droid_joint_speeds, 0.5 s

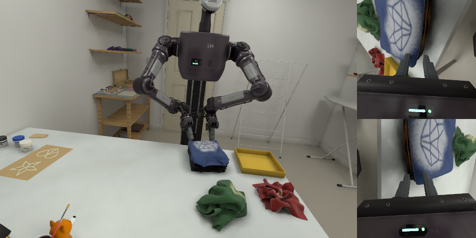R joints 45 21 -147 108 81 -61 -35, 268 -33 71, 67 27 -70, 70 10 71, 28. L joints 52 19 -132 113 -55 -99 99, 249 96 71, 71 1 -71, -70 -9 -71, 28. Torso joints 828. Base. Camera 1257 -130 548, -94 1 -34, -1 100 7

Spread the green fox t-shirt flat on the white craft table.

[-0.52, 0.40, 0.58, 0.41, 0.07, 0.27, -0.79, 0.75, -0.19, 0.28, 0.28, 0.35, 0.05, -0.15, -0.36, 0.75, -0.002, 0.000, 0.000, 0.000]
